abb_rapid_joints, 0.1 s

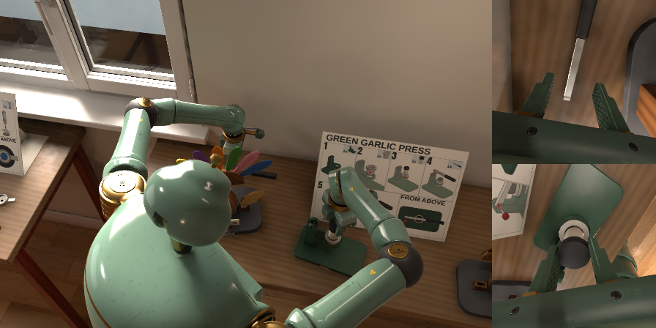R joints 97 14 -110 83 -109 85 -116, 491 -52 155, 0 0 -100, -37 -93 0, 36. L joints 83 54 -106 80 109 -76 -8, 495 381 65, 1 -1 -100, -84 -55 0, 50. Torso joints 403. Base. Camera -146 -422 1350, 40 47 -79, 73 -68 -3
T_ROB_R: MoveAbsJ [97.5,14.3,-109.6,82.6,-109.2,85.4,-116.3], vmax, fine, tool0;
T_ROB_R: g_MoveTo 36.2;
T_ROB_L: MoveAbsJ [83.4,53.8,-105.5,79.9,109.3,-76.1,-8.1], vmax, fine, tool0;
T_ROB_L: g_MoveTo 50.5;
Set_torso [402.9];
Set_base [0.0,0.0,0.0];

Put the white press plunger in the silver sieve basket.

T_ROB_R: MoveAbsJ [96.8,14.1,-109.8,82.2,-109.5,84.9,-116.2], vmax, fine, tool0;
T_ROB_R: g_MoveTo 26.5;
T_ROB_L: MoveAbsJ [82.7,53.4,-105.4,79.1,109.0,-75.3,-8.6], vmax, fine, tool0;
Set_base [0.1,0.2,0.0];
